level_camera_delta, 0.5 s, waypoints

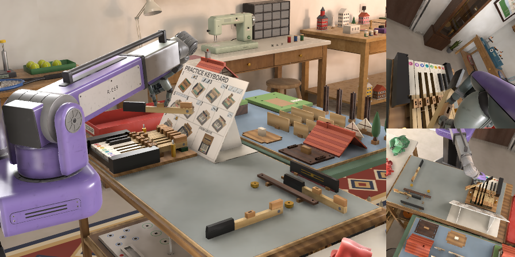R -131 495 1795, 8 99 14, -97 5 25, 6, tips 15 27 121, 15 64 122, 7 32 70, -8 29 65, -17 31 57. Base. Camera 714, -1 31 95, 100 4 0

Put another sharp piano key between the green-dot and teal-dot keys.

R465506543500442501494t501510498i501490498m500500501r500500499l501500502 B500500500
